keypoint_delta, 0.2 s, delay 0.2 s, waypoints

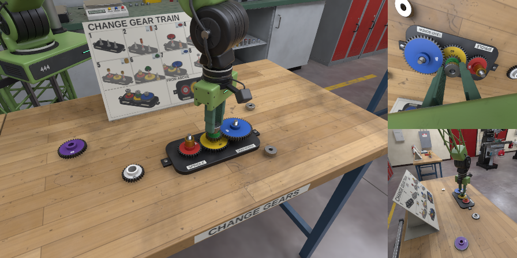R 46 361 470, -1 100 0, -59 0 -81, 30. Base. Camera 1279, -1 61 79, 100 2 0

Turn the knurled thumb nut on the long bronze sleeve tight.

R502500500490500465510500535 B500500500
